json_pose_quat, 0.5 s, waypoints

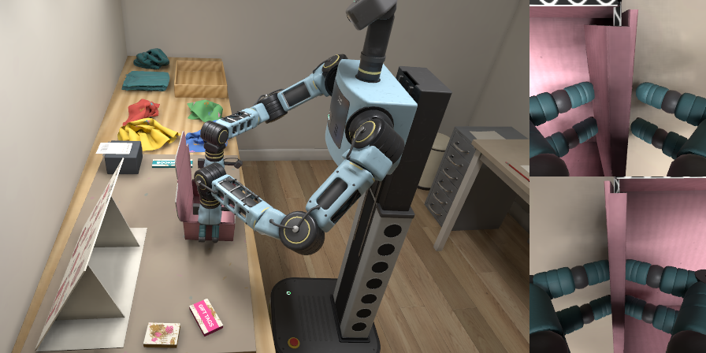R 468 -65 841, 0 1 -100, 1 100 1, 2, tips 19 -9 106, 19 9 106, -19 9 106, -19 -9 106. L 466 145 823, 0 0 -100, 0 100 0, 29, tips 19 21 108, 19 -24 108, -19 -24 108, -19 20 107. Base. Camera 403 1038 1669, -8 -82 -57, -100 4 8
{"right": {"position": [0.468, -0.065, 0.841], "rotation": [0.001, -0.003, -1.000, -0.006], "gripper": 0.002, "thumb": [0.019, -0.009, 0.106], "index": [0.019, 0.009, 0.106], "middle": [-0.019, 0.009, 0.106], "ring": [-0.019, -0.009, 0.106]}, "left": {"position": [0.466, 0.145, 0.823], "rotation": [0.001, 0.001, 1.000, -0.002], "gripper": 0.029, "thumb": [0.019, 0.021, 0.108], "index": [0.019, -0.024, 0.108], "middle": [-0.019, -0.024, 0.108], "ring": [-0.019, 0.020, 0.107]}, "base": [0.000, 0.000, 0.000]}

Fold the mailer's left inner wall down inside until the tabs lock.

{"right": {"position": [0.468, -0.067, 0.834], "rotation": [0.003, -0.004, -1.000, -0.002], "gripper": 0.000, "thumb": [0.019, 0.002, 0.098], "index": [0.019, -0.008, 0.091], "middle": [-0.019, -0.008, 0.092], "ring": [-0.019, 0.008, 0.091]}, "left": {"position": [0.466, 0.150, 0.818], "rotation": [-0.001, 0.000, 1.000, -0.002], "gripper": 0.010, "thumb": [0.019, 0.019, 0.106], "index": [0.019, -0.014, 0.105], "middle": [-0.019, -0.014, 0.105], "ring": [-0.019, 0.015, 0.105]}}
